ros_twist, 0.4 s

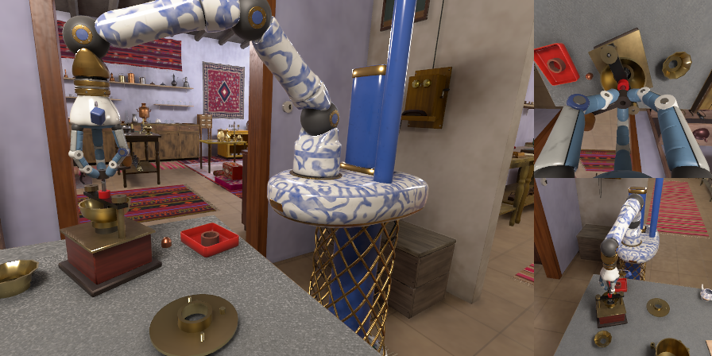R 625 -27 1016, -2 -3 -100, 87 -49 0, 16, tips 0 -15 146, 13 8 146, -16 9 146. Base. Camera 641 644 1140, -52 -83 -22, -85 53 4

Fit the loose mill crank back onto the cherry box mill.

twist: {linear: {x: -0.001, y: 0.000, z: -0.011}, angular: {x: 0.00, y: 0.00, z: 0.00}}
gripper: {position: 0.001}
thumb: {thumb_x: 0.000, thumb_y: 0.000, thumb_z: 0.000}
index: {index_x: 0.000, index_y: 0.000, index_z: 0.000}
middle: {middle_x: 0.001, middle_y: 0.000, middle_z: -0.003}
cmd_vel: {linear: {x: 0.000, y: 0.000}, angular: {z: 0.000}}
